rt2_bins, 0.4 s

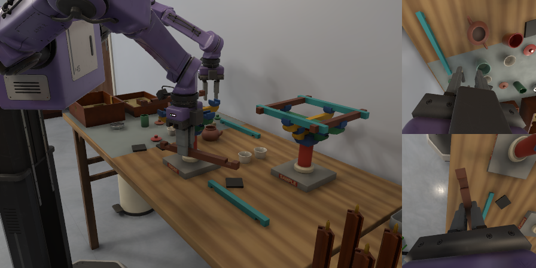R 427 -145 945, 0 0 -100, 51 86 0, 15. L 482 368 950, 0 0 -100, -98 -20 0, 33. Base. Camera 506 -956 1304, -4 93 -36, 100 5 0

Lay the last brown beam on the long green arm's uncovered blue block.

0 151 131 152 128 129 186 232 173 152 104 128 128 184 166 128 128 128
